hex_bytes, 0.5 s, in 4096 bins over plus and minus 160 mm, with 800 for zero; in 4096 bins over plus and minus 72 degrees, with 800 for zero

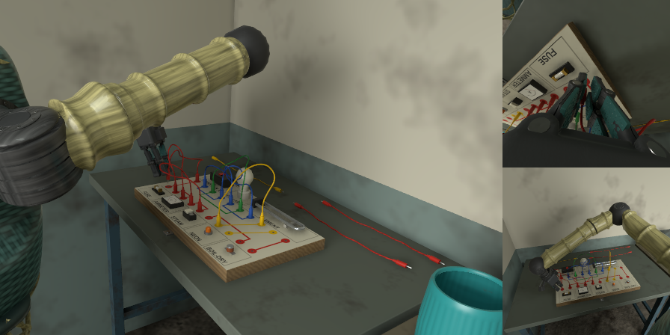R -260 480 1326, 33 94 -10, 28 0 96, 10. Base. Camera 566, 2 33 95, 100 -5 0

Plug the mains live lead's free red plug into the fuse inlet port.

82D7EB8BD800800800FF9800800800
